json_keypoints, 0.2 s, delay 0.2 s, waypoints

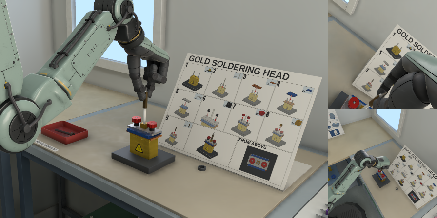R 549 134 1056, 5 2 -100, 98 17 5, 0, tips 20 44 149, 22 70 150, 8 54 76, -13 52 67. Camera -101 -682 1360, 63 71 -32, 76 -65 4
{"arm": {"points": [543.4, 131.8, 1176.2, 539.5, 131.9, 1055.9, 559.1, 135.3, 1056.9], "thumb": [19.8, 44.0, 148.7], "index": [21.7, 69.6, 150.3], "middle": [8.4, 53.8, 76.1], "ring": [-13.4, 52.2, 67.1]}}

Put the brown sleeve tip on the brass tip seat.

{"arm": {"points": [543.7, 132.6, 1171.5, 539.6, 131.7, 1051.1, 559.3, 135.1, 1052.1], "thumb": [20.7, 53.3, 146.1], "index": [22.6, 60.6, 147.3], "middle": [8.4, 53.8, 76.0], "ring": [-13.4, 52.3, 67.1]}}
